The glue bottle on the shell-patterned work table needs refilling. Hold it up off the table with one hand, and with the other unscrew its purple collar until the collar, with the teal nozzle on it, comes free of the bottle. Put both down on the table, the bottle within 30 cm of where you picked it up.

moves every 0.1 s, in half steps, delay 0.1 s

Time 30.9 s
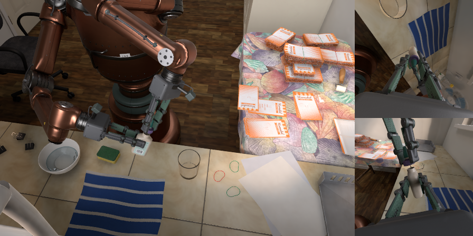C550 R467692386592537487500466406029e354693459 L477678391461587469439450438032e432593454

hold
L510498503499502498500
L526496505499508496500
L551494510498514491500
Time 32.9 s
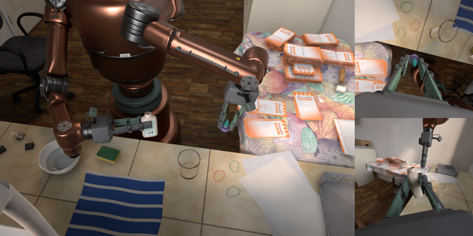C550 R471687402597505525525464410029e368700462 L549690402484599497404486523031e477605425

R501498504 L599526517501542482500
L595528516501542482500
L591534515500540484500
L587544514500534485500e553536488
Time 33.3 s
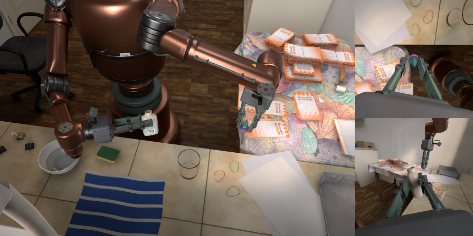C550 R471687403597505526526464410029e369699462 L566696404494600500412495547031e487611422

L584558513499526487500e557540489
L575580513498516491500e561548490
L567594513e565560491
L553598511e558564493
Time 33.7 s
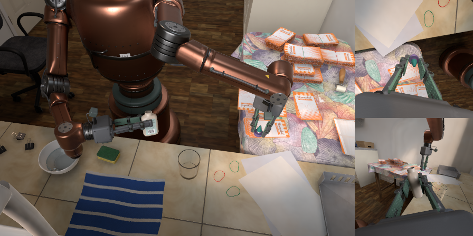C550 R471687403597505526526464410029e369700462 L579707406499600500418499558031e495616420

L543590508e547560496
L526568503e532546498
L516548502e519534499
L506532502e504526499
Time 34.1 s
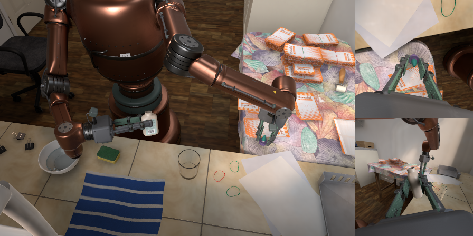C550 R471687403597505526526464410029e369699462 L587722407500600500418500558031e505627419

L501524502e501526498
L499514502
hold
hold
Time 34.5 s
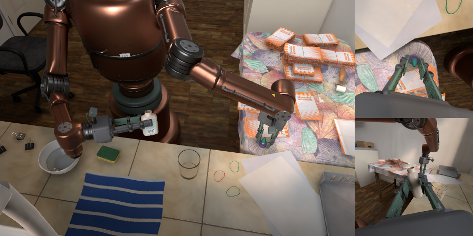C550 R471686403597505526526464410029e369699462 L587725407500600500418500558031e506631419

hold
hold
hold
R502500499
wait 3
L499506502
L499502502500500500519
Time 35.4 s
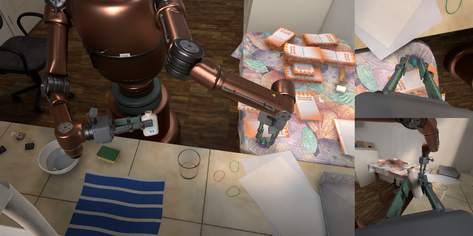C550 R471687403597505526526464410029e369699462 L587725407500600500418500558031e506632419

hold
hold
hold
hold
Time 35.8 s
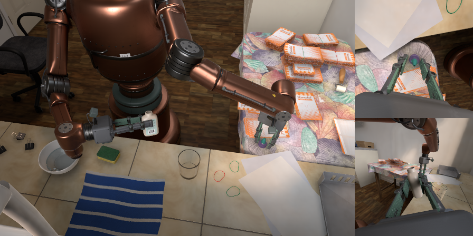C550 R471687403597505526526464410029e369699462 L587725407500600500418500558046e506632419

hold
L500496500
L500488500
L500474500500502500500
L500450500500506500500
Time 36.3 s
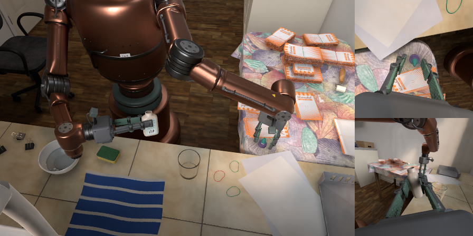C550 R471687403597505526526464410029e369699462 L587725407500600500418500558050e505631419

R499498502 L498426501500510500500
L489406501499514502500e482440505
L475398501498518506500e483430508
L454414500492520514500e489426511
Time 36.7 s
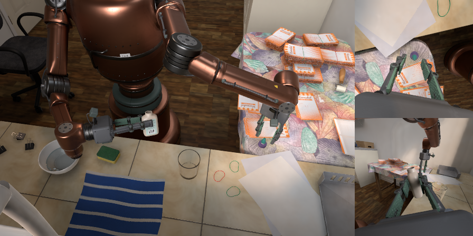C550 R471687403597505526526464410029e369699462 L586711407500600499423500563050e503621420

L435438501487522523500e494426515
L419458498484524529500e498432516
L411466498483526531500e498436516
L405468498481526532500e501440519
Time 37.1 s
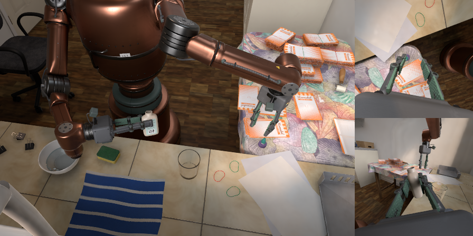C550 R472687403597505526526464410029e369699462 L577701407488599494431496572050e502611422

L404468500479524531500e498440520
L405468498477524531500e500444521
L407466499477524529500e500448521
L409468499475524528500e504446524
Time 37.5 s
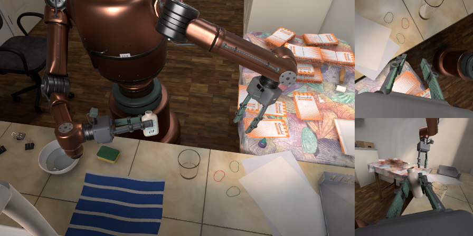C550 R471687403597505526526464410029e369699462 L559695407468593485444494583050e501600425

L407468499475522528500
L407470499474522528500
L409470499472522527500
L411474500472520527500
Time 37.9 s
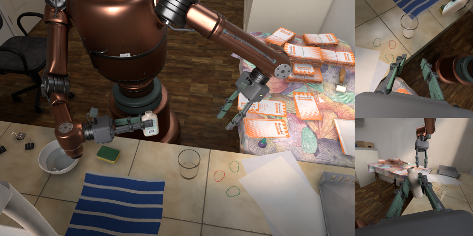C550 R471687403597505526526464410029e369699462 L541689407448582476459501591050e501590430

L411478500470520527506e519470520
L407484499470518527500e517470519
L399486499468516526500
L388494500466514524500
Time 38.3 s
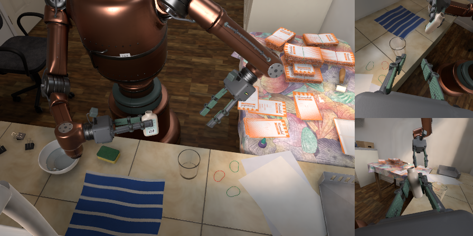C550 R472687403597505526526464410029e369699462 L526685407434569470468511594056e503585433

L382502500466514524500
L384510501467514522500
L390514500469512522500e484534477
L408514501474510518500e458558463
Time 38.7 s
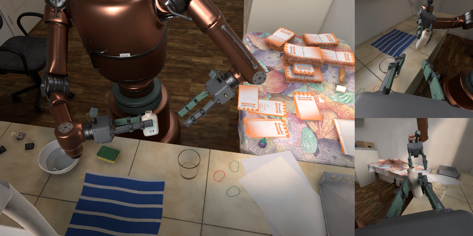C550 R471687403597505526526464410029e369699462 L506685407422551464473526593056e503584434

L429514501479508515500e442570457
L456508500487506509500e452552470
L479504500e475530485
L493500502497502503500e491512493
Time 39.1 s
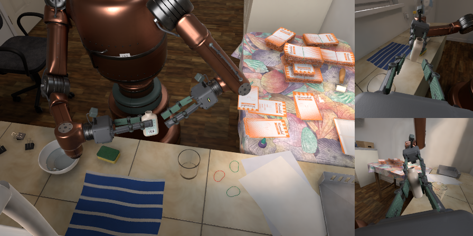C550 R471687403597505526526464410029e369699462 L492688407416538462475536590056e495594428

L498500501
hold
hold
hold
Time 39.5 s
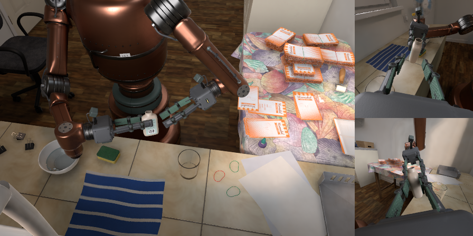C550 R471687403597505526526464410029e369699462 L491688407415536462476537590056e494596427

L494502498
L485506494e477514494
L470514488e453524489
L457518484500498500500e433534487
L450522480e426536490
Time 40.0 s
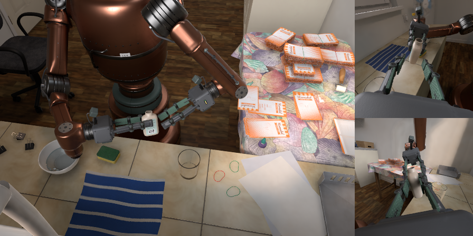C550 R472686403597505526526464410029e369699462 L488689406415536462476537590056e491598426

L450522480500498500500e429538493
L461518483e443532495
L472512488e461520497
Le482508499
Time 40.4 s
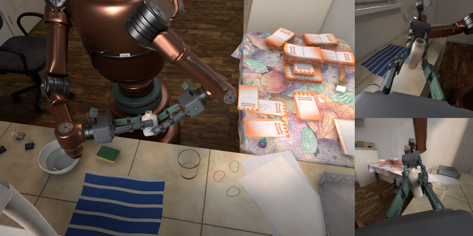C550 R471687403597505526526464410029e369699462 L479693402415536461475537590056e477605425

L494502500
hold
L499500502500500500471
hold
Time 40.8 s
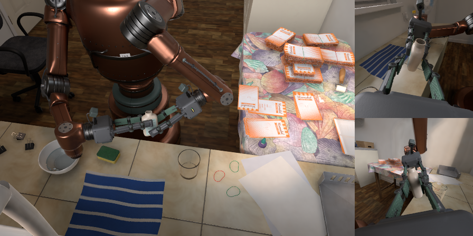C550 R471687403597505526526464410029e369699462 L478694402415536461475537590056e476605425

L500498500
hold
L500498500
hold
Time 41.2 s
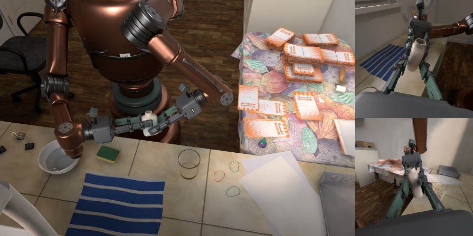C550 R471687403597505526526464410029e369699462 L478694402415536461475537590030e476605425

hold
hold
R500498500500500500527 L499500502500500500497
hold
hold
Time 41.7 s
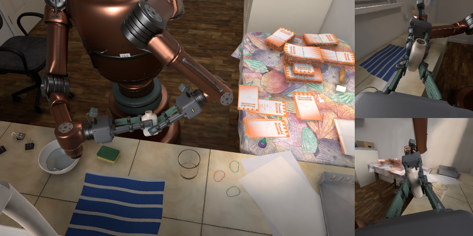C550 R471686403597505526526464410033e369699462 L478694402415536461475536590030e476605425

hold
L500498500
hold
R494500500 L505496504
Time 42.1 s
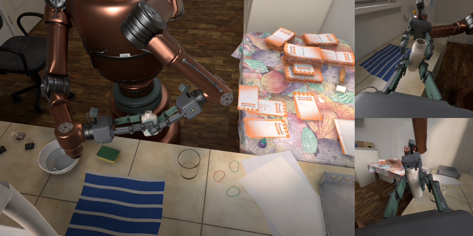C550 R471686403597505526526464410056e369699462 L478694402415536461475536590030e476605425

R486498498 L514490508
R467494491 L533480515
R446488485 L556468524e551474502
R429486480 L584466528501494502500e600454507
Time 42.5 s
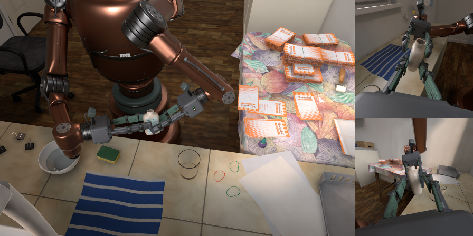C550 R469686402597505526526464410056e368699462 L480693403415536461475537590030e477605425

R421484478 L609472526503482505500e632452512
R432486483 L625484522504472507500e648462519
R449490488 L633496516508466508500e645478524
R469496491 L634502511508464508500e634492527
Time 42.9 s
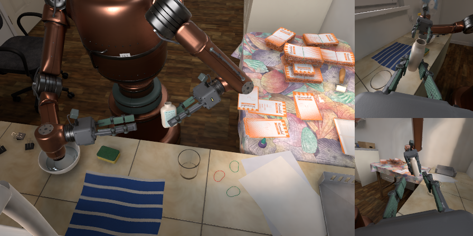C550 R455683398597505526526464410056e360697461 L501687407419534452463534587030e505597427

L635504507508462508500e630488539
L635504509508462508500e617492541
L637506509508462508500e603500539
L637506509509462507500e587508537
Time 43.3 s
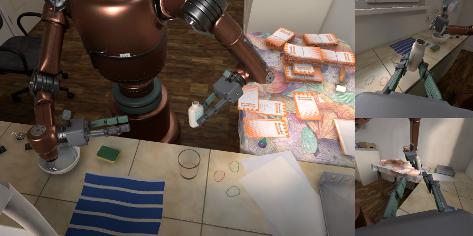C550 R452683397597505526526464410056e359696461 L526688408430533436442527577030e527596434

L635506507508460508500e588500548
L635504509508460508500e590492558
L634504511506460508500e582498556
L636504511507462506500e568504548
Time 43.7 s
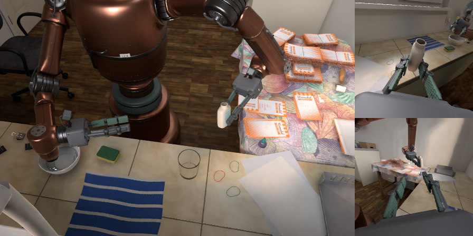C550 R452683397597505526526464410056e359696461 L547689409443533425426520565030e539596440

L635506509508462508500
L635504507508460508500
R499498502 L637504509508460508500
L637504509508460508500
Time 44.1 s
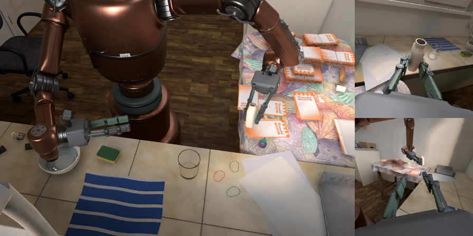C550 R452683397597505526526464410056e359696461 L572691410460535415412513546030e550598448

L637504509508460508500
L635510509506460508500
L635516509509460507500
L628534509507462506500
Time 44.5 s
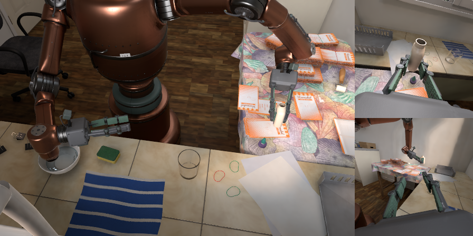C550 R452683397597505526526464410056e359696461 L597692412479537410403506525030e558601453

L618554508507468506500
L595568508503476503500
L571566507504484501500e531566509
L549558503502490501500e506584472
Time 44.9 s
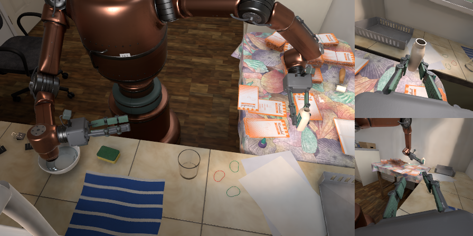C550 R452683397597505526526464410056e359696461 L619700413495540409400501506030e566609459

Re499502498 L537554502504492501500e483606441
L535562501502494501500e476630437
L543572504502492501500e478642452
L542574507500492500500e484632475
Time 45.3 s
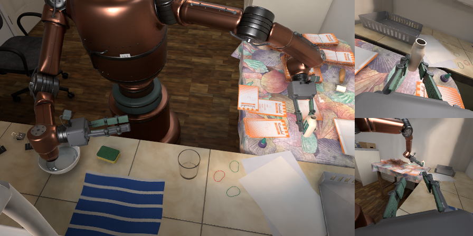C550 R452683397597505526525464410056e359696461 L628712413500542409400500500030e564633450

L529564506500494500500e489602489
L514546502500496500500e491568495
L504532501e491546495
L500520500e494528498
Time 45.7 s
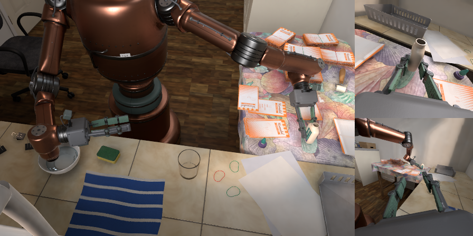C550 R452683398597505526526464410056e359696461 L634722414503542409400500497030e563646449

Le498514499
hold
L498498501
hold
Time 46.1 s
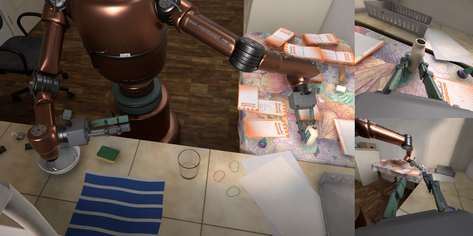C550 R452683397597505526526464410056e359696461 L634725414503542409400500496030e563650449

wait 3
R498500501
L500496500
hold
hold
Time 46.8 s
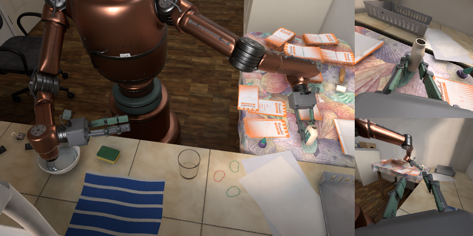C550 R452683398597505526526464410056e359696461 L634725414503542409400500497030e563650449

hold
L498498501500500500526
hold
hold
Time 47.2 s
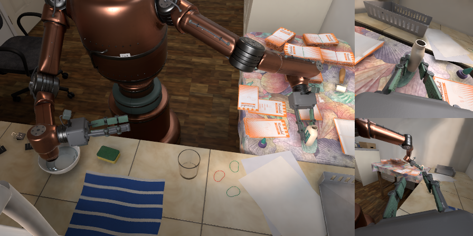C550 R452683398597505526526464410056e359696461 L634725414503542409400500496034e563649448

L500500500
hold
hold
L499498502
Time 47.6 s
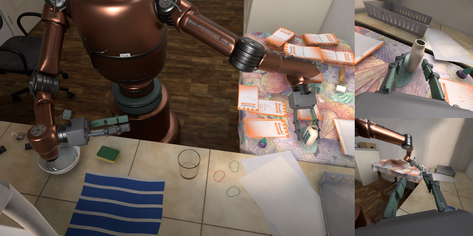C550 R452683398597505526526464410056e359696461 L634725414503542409400500497056e562650448

L499494512e495502496
L497486524e495506496
L497474547e498504499
L496456567e503492503
L496436582e512472510
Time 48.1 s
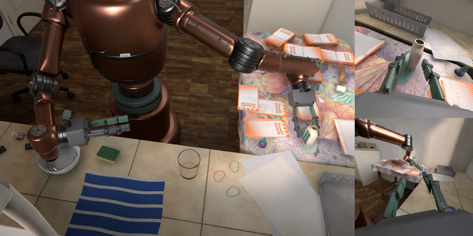C550 R452683398597505526526464410056e359696461 L633722419503543410400500496056e562650448

L495416584e520448516
L496408574e518438516
L496412559e513444512
L497434539e508460508
